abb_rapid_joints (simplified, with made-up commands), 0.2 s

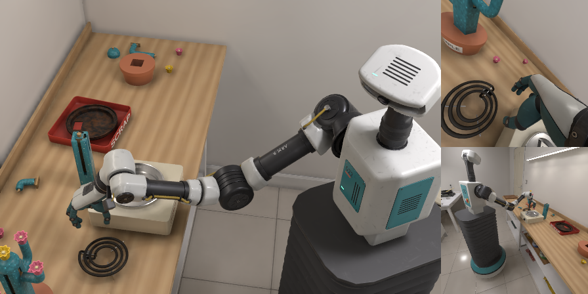R joints 52 5 66 -6 -83 16, 665 -307 96, -6 2 -100, 94 -34 -6, 60, tips 14 9 124, 24 84 126, 6 84 125, -10 40 65, -22 40 58. Torso joints 341. Base. Camera 709 669 1282, -28 -66 -70, -93 37 3
MoveAbsJ [51.5,5.3,65.6,-6.0,-82.6,16.1], v10, fine, tool0;
g_MoveTo 60.3;
Set_thumb [14.4,8.8,124.3];
Set_index [23.8,84.3,125.6];
Set_middle [5.9,83.9,125.3];
Set_ring [-9.9,40.2,64.6];
Set_little [-21.9,40.0,58.4];
Set_torso [341.3];
Set_base [0.0,0.0,0.0];

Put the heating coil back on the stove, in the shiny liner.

MoveAbsJ [51.3,-0.5,61.1,-16.5,-76.1,25.4], v300, fine, tool0;
g_MoveTo 60.5;
Set_thumb [15.2,8.3,124.0];
Set_index [23.7,84.5,125.6];
Set_middle [5.5,84.3,125.0];
Set_ring [-9.9,40.3,65.9];
Set_little [-20.9,39.0,59.4];
Set_base [0.0,-0.1,0.0];
